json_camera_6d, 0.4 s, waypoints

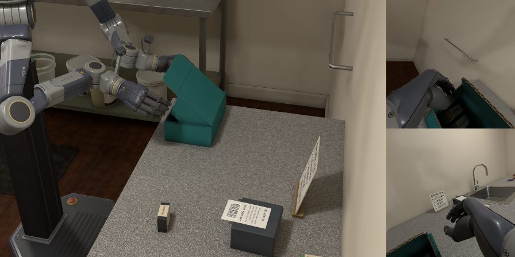R -85 -75 1614, 85 37 37, 30 23 -92, 15, tips 15 32 124, 21 62 125, 4 62 125, -13 63 121, -27 64 110. L 1 -180 1856, 75 64 -17, -58 50 -64, 0, tips 15 -39 124, 22 -54 125, 5 -52 125, -13 -49 121, -27 -50 109. Base. Camera 1031, 0 -82 -57
{"right": {"position": [-0.085, -0.075, 1.614], "rotation": [0.426, -0.900, -0.088, 0.304, 0.234, -0.923], "gripper": 0.015, "thumb": [0.015, 0.032, 0.124], "index": [0.021, 0.062, 0.125], "middle": [0.004, 0.062, 0.125], "ring": [-0.013, 0.063, 0.121], "little": [-0.027, 0.064, 0.110]}, "left": {"position": [0.001, -0.180, 1.856], "rotation": [0.327, -0.581, -0.745, -0.577, 0.501, -0.645], "gripper": 0.000, "thumb": [0.015, -0.039, 0.124], "index": [0.022, -0.054, 0.125], "middle": [0.005, -0.052, 0.125], "ring": [-0.013, -0.049, 0.121], "little": [-0.027, -0.050, 0.109]}, "base": [0.000, 0.000, 0.000]}

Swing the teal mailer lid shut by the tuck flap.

{"right": {"position": [-0.050, -0.118, 1.600], "rotation": [0.372, -0.907, 0.199, 0.435, -0.019, -0.900], "gripper": 0.015, "thumb": [0.016, 0.033, 0.124], "index": [0.021, 0.062, 0.125], "middle": [0.004, 0.063, 0.125], "ring": [-0.013, 0.063, 0.121], "little": [-0.027, 0.064, 0.110]}, "left": {"position": [0.001, -0.177, 1.857], "rotation": [0.334, -0.573, -0.748, -0.582, 0.499, -0.642], "gripper": 0.000, "thumb": [0.014, -0.054, 0.119], "index": [0.021, -0.045, 0.122], "middle": [0.004, -0.048, 0.123], "ring": [-0.013, -0.049, 0.121], "little": [-0.027, -0.050, 0.109]}, "base": [0.000, 0.000, 0.000]}
